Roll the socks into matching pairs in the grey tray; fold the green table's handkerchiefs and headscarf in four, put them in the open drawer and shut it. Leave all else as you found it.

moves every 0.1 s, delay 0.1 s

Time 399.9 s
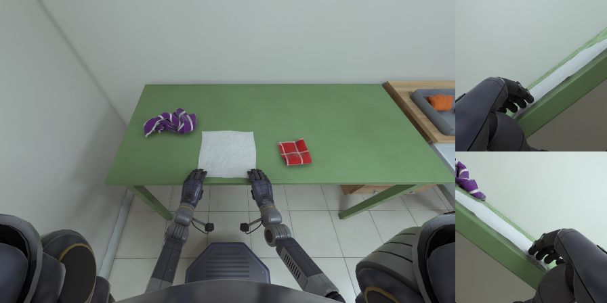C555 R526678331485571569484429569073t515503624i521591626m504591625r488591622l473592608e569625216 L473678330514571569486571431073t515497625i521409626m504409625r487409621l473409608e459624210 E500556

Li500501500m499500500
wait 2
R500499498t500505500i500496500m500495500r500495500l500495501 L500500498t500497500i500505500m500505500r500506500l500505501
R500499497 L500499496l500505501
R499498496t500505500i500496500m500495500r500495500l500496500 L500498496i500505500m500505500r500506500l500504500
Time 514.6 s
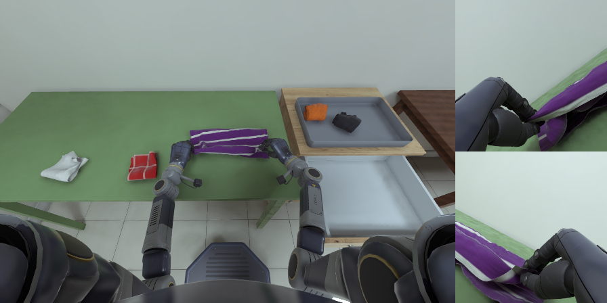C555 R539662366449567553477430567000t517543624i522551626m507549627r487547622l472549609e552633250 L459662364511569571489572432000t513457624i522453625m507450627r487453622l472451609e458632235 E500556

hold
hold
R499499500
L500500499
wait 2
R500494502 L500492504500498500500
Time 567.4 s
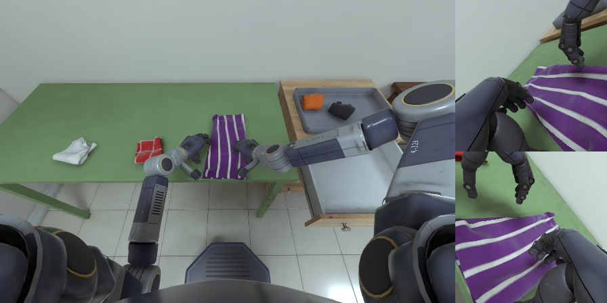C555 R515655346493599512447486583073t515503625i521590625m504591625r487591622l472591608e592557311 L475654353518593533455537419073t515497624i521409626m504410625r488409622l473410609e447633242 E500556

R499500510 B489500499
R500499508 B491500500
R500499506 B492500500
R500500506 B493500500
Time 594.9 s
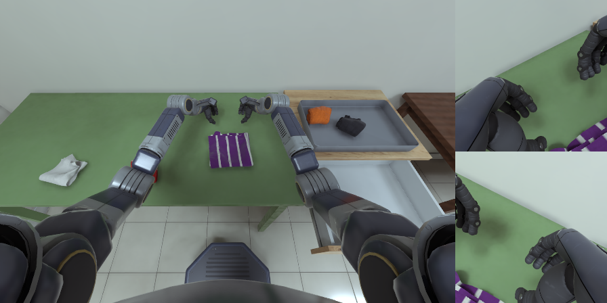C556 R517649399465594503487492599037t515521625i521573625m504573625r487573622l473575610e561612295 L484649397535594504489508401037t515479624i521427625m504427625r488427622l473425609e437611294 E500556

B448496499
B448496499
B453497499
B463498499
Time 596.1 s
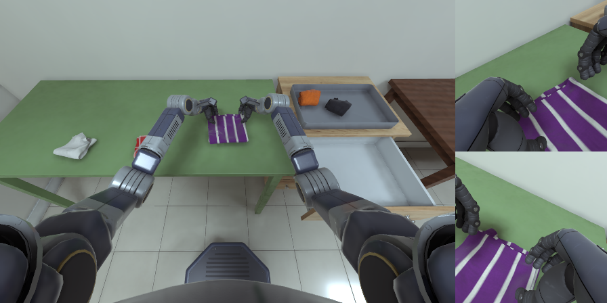C555 R517648399465594504487492599037t515521625i521573625m504573625r487573622l473575610e560613296 L484648398535594504489509401037t515479624i521427625m504427625r488427622l473425609e437612295 E500556

hold
hold
hold
R501499490499498499500t500494500i500506500m500505500r500506500l500506500 L500499490499502501500t500506500i500494500m500494500r500494500l500493500
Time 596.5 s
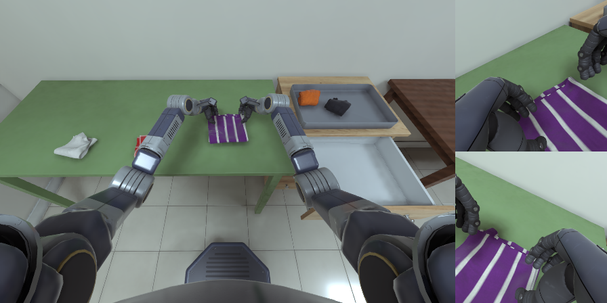C555 R517648400465594503487492599037t515521625i521573625m504573625r487573622l473575610e560612297 L484648398535594504489509401037t515479624i521427625m504427625r488427622l473425609e437612296 E500556

R503500481499496498500t500492500i500508500m500508500r500508500l500508500 L499500481498504502500t500508500i500493500m500492500r500492500l500492500
R504501477498495497500 L499502476498504503500
R503503477497495497500 L499503476498505503500m500497500r500497500
R503505478497494496500 L499505477497506504500t500501500
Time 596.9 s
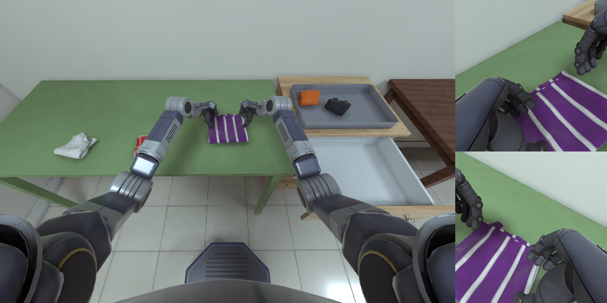C555 R518649393468595500482494598050t515514625i521579625m504580625r487580622l473582610e562615294 L484649391532595501484506401050t515486624i521421625m504420625r488420622l473418610e435614292 E500556

R503508478497493496500 L499508478497507504500
R502509480497493496500 L500510479497507504500
R502511482497493496500 L499511481496507504500
R502512486497492496500 L499512486496507504500
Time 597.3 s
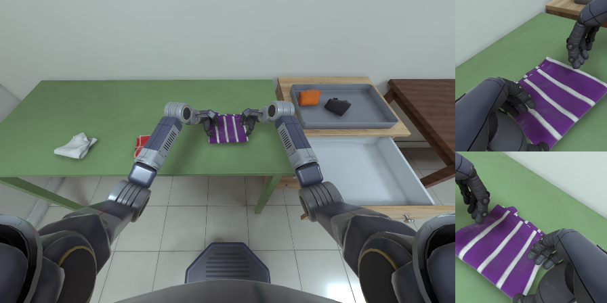C555 R519652384474596493473500596052t515513625i521580625m504581625r487580622l473583610e563619289 L484653381526596494474501403052t515487624i521420625m504420625r488419622l473418610e434618288 E500556

R501513490497493496500 L500514490497507504500
R501514495497495497500 L501515495497505503500
R500516498498496498500 L501516498498503502500
R499518499 L500517499
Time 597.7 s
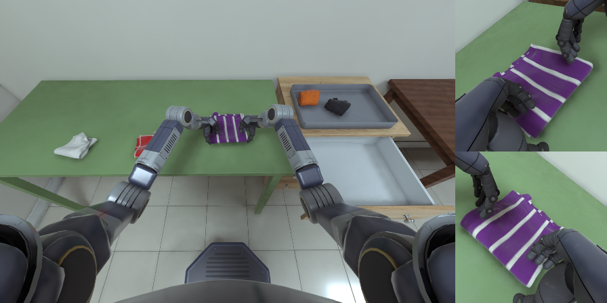C555 R520659379481597486463506593052t515513625i521580625m504581625r487580622l473583610e564619289 L483659377520597486465494406052t515487624i521420625m504420625r488419622l473418610e434618288 E500556

R500518498 L500518499
R500516498 L500516499500500500500
R500513499 L500513498
R500508499 L500507498
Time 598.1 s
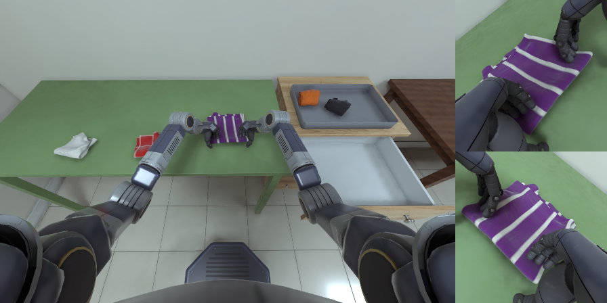C555 R520667379482597485461507592052t515513625i521580625m504581625r487580622l473583610e563619289 L483667377519597485464493407052t515487624i521420625m504420625r488419622l473418610e435618288 E500556

R500502499
Rr500501500
hold
R500501499
R500501498
R500501493r500501499 L500502493
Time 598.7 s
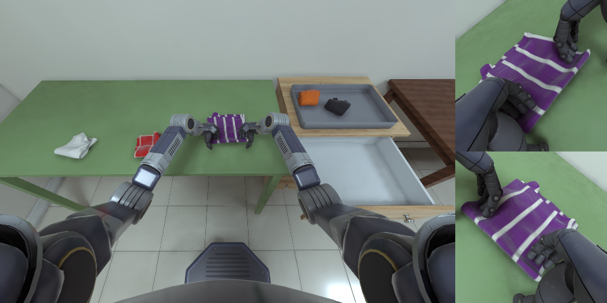C555 R520668380482597486462506592052t515513625i521580625m504580625r487580622l473583610e563619289 L483668377519597486464494407052t515487624i521420625m504420625r488420621l473418610e436618288 E500556

R500501487m499500501 L500501488r499499501
R500501483 L500501484
R500501481 L499502481
R500501480r500500501 L499502480
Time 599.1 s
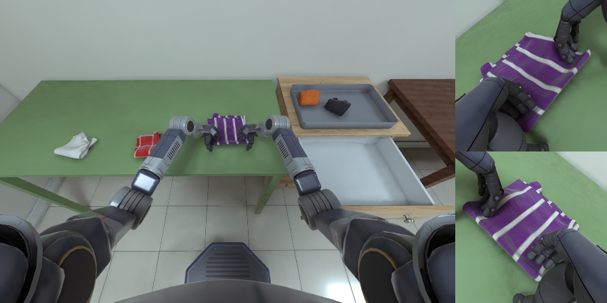C555 R520668375482597486462506592053t515513625i521580625m504581625r487581621l473583610e563622284 L483668374519597486464494407052t515487624i521420625m504419625r487418622l473418610e435621284 E500556

R500501479 L500502479r500501500e496507486
R500501478m500498501 L500502478
R499501477m501498500 L500502477r500502500
R499501476 L500502477
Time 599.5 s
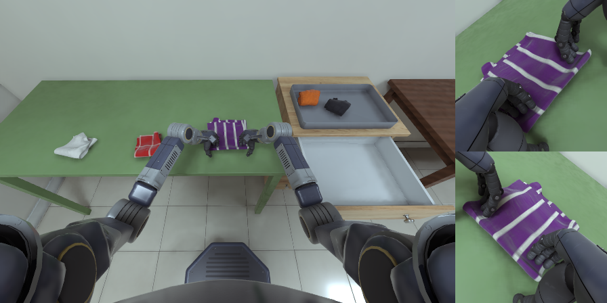C555 R520668367481597486462506592053t515513625i521580625m503581626r487581622l473583610e563626277 L483668366519597487464494407052t515487624i521420625m504419625r487418622l473418610e434625277 E500556

R500502475 L499502476
R500501475 L499502476
R500501476 L500502477r501502500
R499501476 L500502477
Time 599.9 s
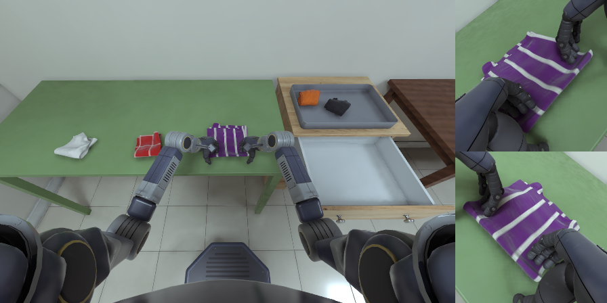C555 R520668357481597486462506592052t515513625i521580625m504580625r487581622l473583610e562630267 L483668356519597487464494407052t515487624i521420625m504419625r487418622l473418610e435629267 E500556

R499501477 L500502477
R500501478 L500501478r500502500
R500501478m499500500 L500501479
R500501479 L500502480
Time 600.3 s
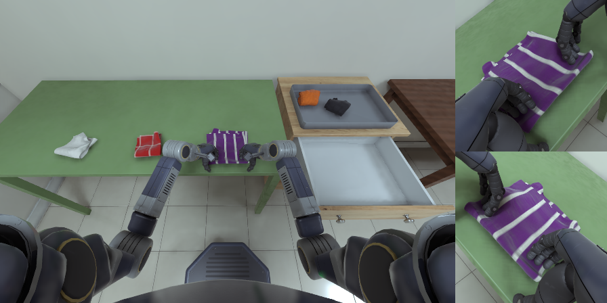C555 R520668348481597486462506592052t515513625i521580625m504580625r487581622l473583610e560632258 L483668347519597487464494407052t515487624i521420625m504420625r488419621l473418610e438631258 E500556

R500501481 L500501481
R500501483r500499500 L500501483r499502500
R500501485500500500500 L499502486500500500500
R500503489505501502500 L500504489506499498500
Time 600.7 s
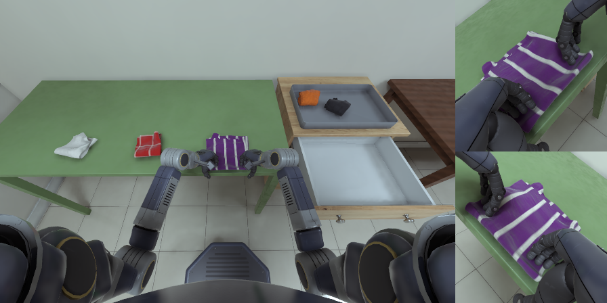C555 R520668340481597486462506592052t515513625i521580625m504580625r487581622l473583610e558633250 L483668340519597486464494407052t515487624i521420625m504420625r488419621l473418610e442633250 E500556

R500505492511502504500m501500500 L500505492511497496500r500501501
R500506493514503504500 L500506493513497495500
R500507494515504504500 L501507494514497495500
R499507495515503505500 L501507495515497496500
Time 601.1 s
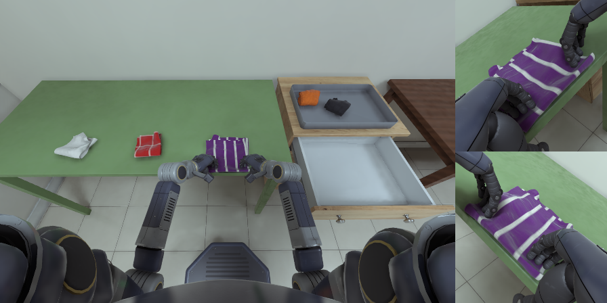C555 R520670338477597501464490593053t515513625i521580625m504581625r487580622l473583610e553633238 L483670337524597502467510406052t515487624i521420625m504420625r487419622l473418610e451633237 E500556

R499507495515503505500m500499501 L501507496515496496500
R499507496515504504500e486492475 L501507496515496496500
R498507496515504504500 L501507496515497496500r500501500
R498507496515503503500r500501500 L501507497515497496500
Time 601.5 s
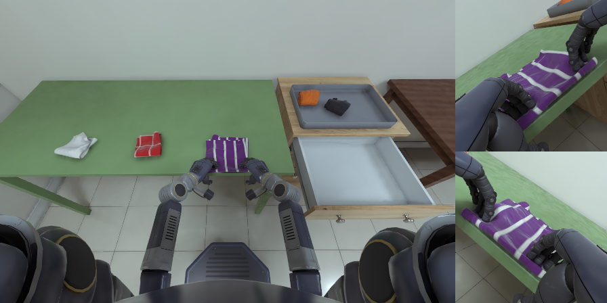C555 R519672337470592525471466589053t515513625i521580625m504581625r487580622l473583610e547630225 L484672337529592526473534410052t515487624i521420625m504420625r487419622l473418610e459629224 E500556

R499506497514503503500 L500506497514496497500r500501499e498496487
R499506498512503503500 L500506497513496497500e499497490
R500507498511503502500e495497494 L500506498511497497500e503497494
R500507497511503502500e485496497 L500507498511497498500e512496498
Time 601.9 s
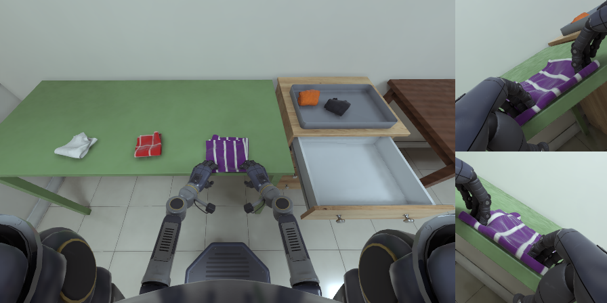C555 R519674337467583545477446581053t515513625i521580625m504581626r487581622l473583610e547628219 L485674337531583547479554418052t515487624i521420625m504419625r487420621l473418610e459627218 E500556

R499507498513504503500m499498499e479497500 L501507499513496498500i500500501e520496501
R499506500514504503500i500499500m499497499e479498504 L500506500514496498500e519498504
R500504501509503501500m500496499 L499503500509497499500m500502500
Li500502500
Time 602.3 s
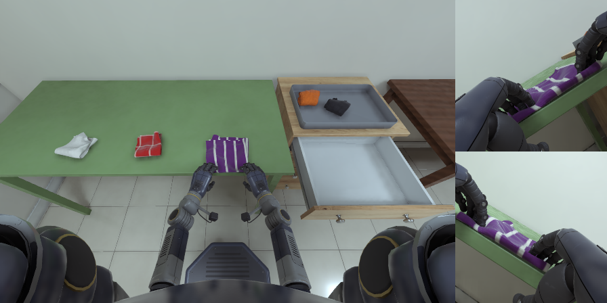C555 R518676337467571562484431570054t515513625i521581625m504582625r487581622l473583610e539626219 L485676337531571563485569429054t515487624i521418626m504418625r487419621l473418610e466626218 E500556

Ri500498500m500496500
Lm500502500
R500500499t500505500i500495500m500494500r500495500l500497500 Lt500495500i500505499m500505500r500506500l500503500
R500500498i500495500 L500500499i500505500r500505500
R500499497t500505500i500495500r500495500l500497500 L500499497t500495500i500505500m500505500r500505500l500503500
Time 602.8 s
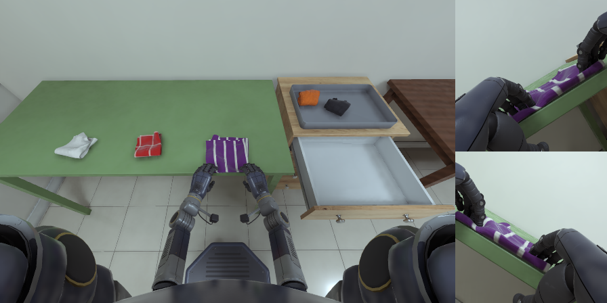C555 R518676338468569564484429569051t515514625i521580625m504581626r487580622l473582610e538626219 L485676337530569565486571431051t515486624i521420626m504419625r487420621l473418610e467626219 E500556

R500499496t500505500i500495500m500494500r500495500l500497500 L501499496t500496500i500505500m500505500r500505500l500503500
R499499496i500495500m500494500r500494500l500497500 L501499496t500496500i500506500m500505500r500505500l500503500e496500496
R499498497t499504500i500495500m500494500r500494500l500497500 L501498496t500496500i500506500m500505500r500505500l500503500
R499498497t499505500i500494500m500494500r500494500l500497500 L501498497t500496500i500506500m500506500r500505500l500503500
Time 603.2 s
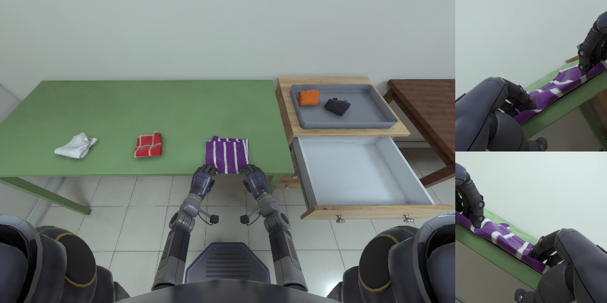C555 R518675336468569565484429569041t516520625i521575626m504577626r487575622l473578610e538626218 L485675336530569565486571431040t515480624i521426626m504423626r487424622l473423610e467625217 E500556

R500499497t500505500i500494500m500494500r500494499l500497500 L501498497t500496500i500506500m500506500r500505500l500504500
R500499497t500505500i500494500m500494500r500494499l500497500 L501498497t500496500i500507500m500506500r500505500
R499498497t500505499i500493499m500493499r500494500l500496500 L500498497t500496500i500507500m500506500r500505500l500504500
R499498497t500505500i500493500m500493499r500495500l500496500 L500498497t500496500i500508499m500506499r500505500l500504500
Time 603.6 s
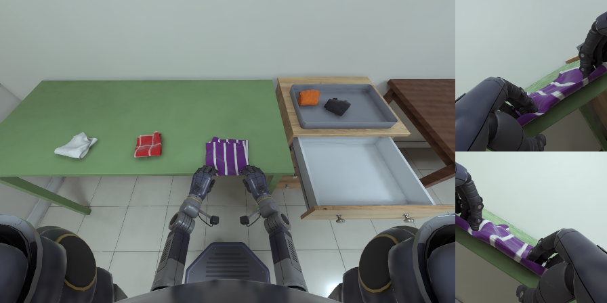C555 R518674335468569565484429569030t515525625i521569626m504572626r487569622l473574610e537625217 L485674335530569565486571431030t515476624i521432626m504429626r487429622l473427610e467625216 E500556

R500498497t500505500i500493500m500493499r500495500l500496500 L501498497t500496500i500508499m500507499r500506500l500504500
R500498497i500494500m500494499r500494500l500495500 L501498497t500496500i500508499m500506499r500506500l500505500
R499498498t500505499i500492499m500494499r500494500l500495500 L501498498t500496500i500506500m500505500r500506500l500505500
R499498498t500505500i500492500m500494500r500494500l500494500 L501498498t500496500i500506500m500505500r501506500l500506500
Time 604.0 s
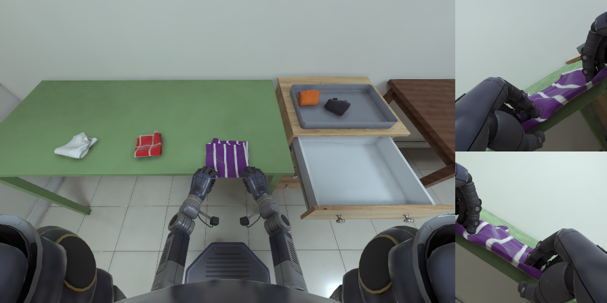C555 R518673334468569564484429569018t515531625i521562626m504566626r487563622l472569610e537624216 L485673334530569565486571431018t515471624i521440626m504435625r487435622l472432610e467624215 E500556

R499498498i500493500m500495500r500493499l500494500 L501498498t500495500i500506500m500505500r501507499l500506500
R500497498t500503500i500493499m500494499r500493499l500494500 L500497498t499495500i500507500m500506500r500507499l500506500
R500497499t500506499i500491498m500493499r501493499l500494500 L500496499t499495500i500507499m500506500r500507499l500506500
R499496499r501494500l500494500 L501496500t500494500i500507498m500506500r500506500l500506500
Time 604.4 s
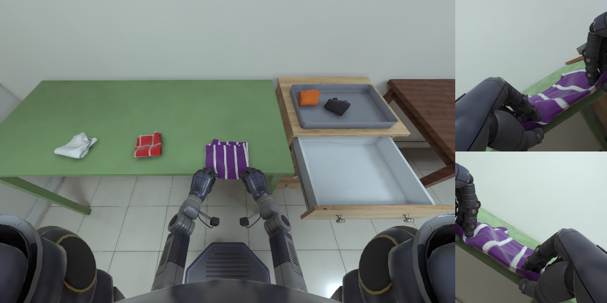C555 R518672334468570564484429569008t515535625i521555626m504560626r487556622l472562610e537624215 L486672333530570565486571431008t515466625i521446626m504441626r488442622l472439610e467624214 E500556

Rt500506500i499494499m500495500r500495500l500494500 L501497500t500494500m500506500r500505500l500506500
R500498500t500501499i499494498m500495500r500495500l500494500 Lt500492499m500506500r500505500l500506500
Rm500494500l500494499 L500499499t500491499m500506499r500506500l500506500
Rt500502499i499497499m500494499l501495499 Lt501493498i499501499m500502498
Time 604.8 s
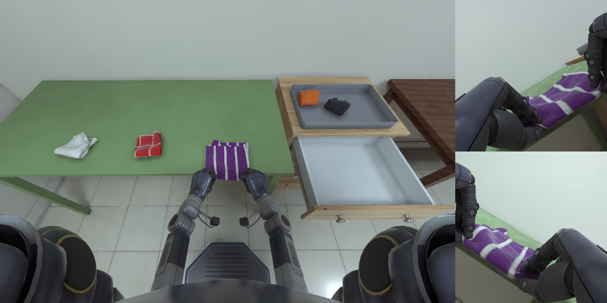C555 R517671334468570564484429569004t515535626i522552626m504555626r487550622l472554610e537624214 L486671333530570565486571431001t514464626i522450626m504447626r487448622l472447610e467623213 E500556

Ri500499500m500493499 Lt502480493i498509497m500505497
Rt501517495i499493497m501496497 Lt504468486i498516493m500509495
Rt503530488i498484493m501493495 Lt505461480i498522490m501511494
Rt505538482i497479490m501491494 Lt506461481
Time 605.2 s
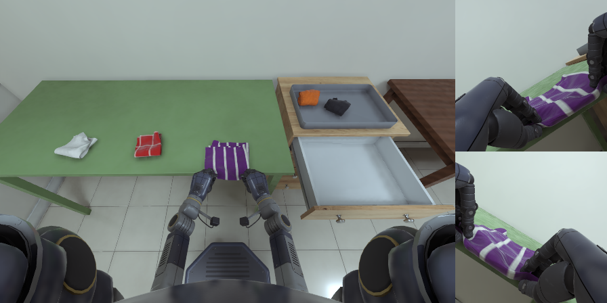C555 R518671334468570564484429569002t515533625i521551626m504550626r488548622l473549609e537624214 L486671333530570565486571431000t514463626i519449626m504449626r487452622l472451610e467623213 E500556

Lm501510495
hold
hold
hold
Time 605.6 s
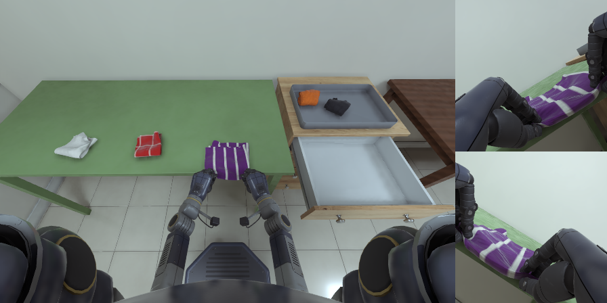C555 R518671334468570564484429569000t515536625i522551626m504551625r488548622l473549609e537624214 L486671333530570565486571431000t514462625i521448626m504448626r487452622l472451610e467623213 E500556

R500501500 L500501501
hold
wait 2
R500499501 L500500501
R500494501498500500500 L499494501498500500500
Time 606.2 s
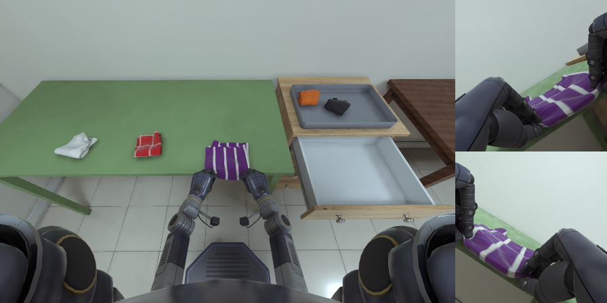C555 R518671334468570564484429569000t516536625i522551626m503551625r488548622l473549609e537624214 L486671334530570565486571431000t514462625i521448626m503448626r487453622l472451610e467623214 E500556

R500488501497499500500 L499488502497501500500
R500484502496499500500 L499484502496501499500
R500482502495499500500 L499482502495501499500
R501483502495499500500 L499483502495501500500
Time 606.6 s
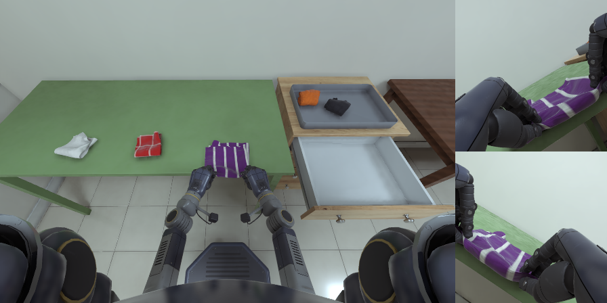C555 R518665335467573560483433572000t516536625i522551626m503551625r488548622l473549609e541624213 L485665334532573561486567427000t514462625i521448626m503448626r487453622l472451610e463624212 E500556

R501484503495499501500 L500484502495501500500
R500485503495500501500 L500484503495500500500
R500483504495500500500 L500482504495500499500
R500482504494499500500 L500482504494501499500
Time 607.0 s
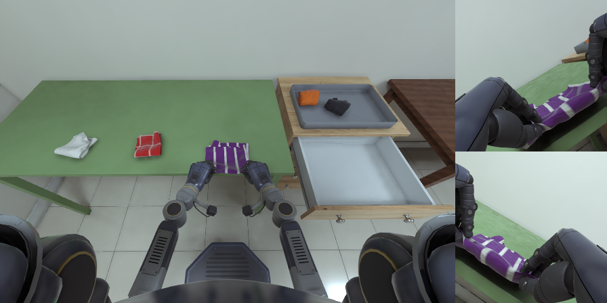C555 R518659336466577554483439577000t516536625i522551626m503551625r488548622l473549609e550625213 L486658335532577555485562423000t514462625i521448626m503448626r487453622l472451610e452625212 E500556

R501481504493499501500 L499482505493501500500
R501478506491500501500 L499479506491501500500
R501476508490500500500 L499476507490501500500
R501475508490500500500 L499475508490500500500
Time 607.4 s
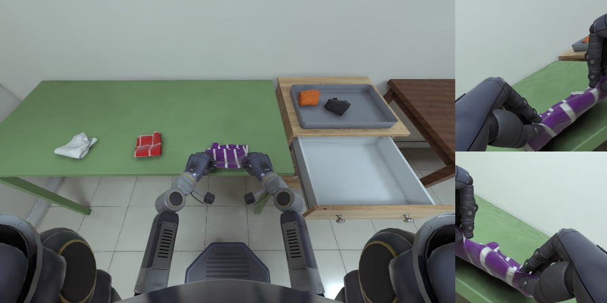C555 R518649338465583544482448584000t516536625i522551626m503551625r488548622l473549609e545626217 L485649338533583545484552416000t514462625i521448626m503448626r487453622l472451610e459626216 E500556

R501475508490500501500 L499474508490500499500
R501475509489500501500 L499474509489500499500
R500474509489500500500 L500475509489499500500
R500475509490500500500 L500475509490499500500
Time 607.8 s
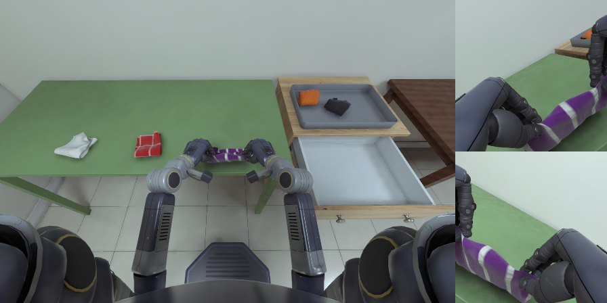C555 R518638342465589530482462591000t516536625i522551626m503551625r488548622l473549609e547631229 L485638342534589531484538409000t514462625i521448626m503448626r487453622l472451610e456631228 E500556

R500476509491500501500 L499476509490500499500
R500476509491500501500 L500476509491500499500
R500476508491501500500 L500477508491499500500
R500477507491501500500 L500478507491499500500
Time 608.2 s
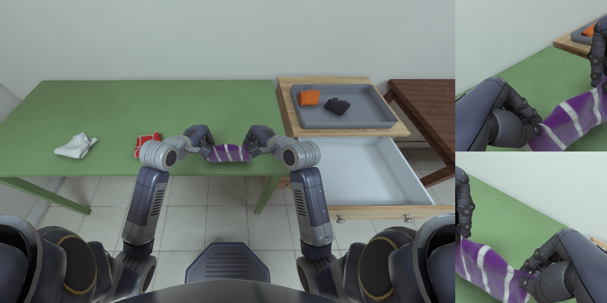C555 R518628346465592517483476595000t516537625i522552626m503551625r488548622l473549609e558633249 L485628345534592518485524404000t514462625i521448626m503448626r487453622l472451610e442633249 E500556

R500479507492500500500 L500478506492500499500
R500480506493500500500 L500480505493500499500
R500481504493501501500 L500482505494499500500
R500483503494501501500 L500483504494499500500
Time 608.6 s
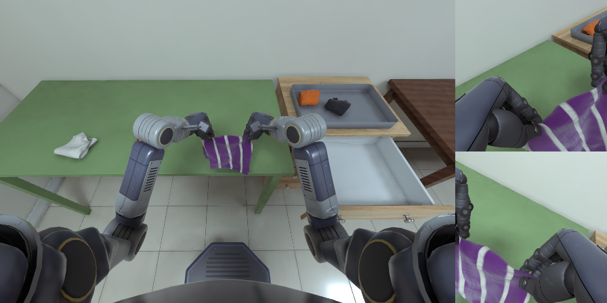C555 R518619348466594506484488598000t516537625i522551626m503551625r488548622l473549609e566629268 L485619348535593507487513402000t514461625i521448626m503448626r487453622l472451610e433628267 E500556

R501486503496500500500 L500486503495500500500
R500492502498500500500 L500492501
hold
hold
